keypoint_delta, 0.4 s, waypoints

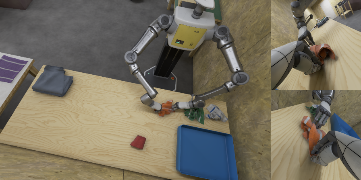R 276 1130 340, 6 100 -2, 96 -6 -27, 5, tips 17 40 135, 25 60 136, 7 61 135, -12 56 132. L 452 1131 357, -34 94 -3, 94 34 8, 0, tips 17 -44 134, 26 -54 135, 6 -54 135, -11 -54 132. Base. Camera 1150, 7 90 42, 100 -8 0

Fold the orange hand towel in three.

R499506500505499500496500503t501511498i499494498m500497500r500496500 L500503499500500501500500501t502487496i498506498m500505498r500502499
